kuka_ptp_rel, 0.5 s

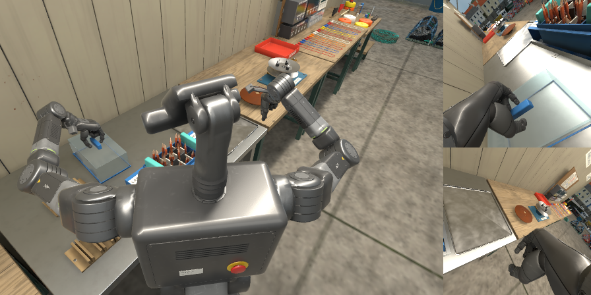R joints 62 50 -41 105 49 -95 45, 524 -297 1121, 0 0 -100, 98 -18 0, 14, tips 15 27 124, 15 67 125, 6 44 74, -10 40 66, -21 39 59. L joints 57 44 -35 50 84 -77 -61, 576 409 961, 0 0 -100, -63 78 0, 20, tips 15 -22 124, 16 -71 126, 6 -44 74, -10 -41 66, -22 -39 60. Torso joints 379. Base. Camera -325 55 1753, 72 -16 -68, -15 -99 7

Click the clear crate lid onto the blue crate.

R: GRIP(13.8)
L: PTP_REL {A1 0.25, A2 0.05, A3 -0.68, A4 -0.30, A5 0.47, A6 0.30, A7 -0.15}
L: GRIP(13.0)
L: SET_thumb({thumb_x 0.1, thumb_y -3.3, thumb_z 0.0})
L: SET_index({index_x 0.1, index_y 5.7, index_z -0.9})
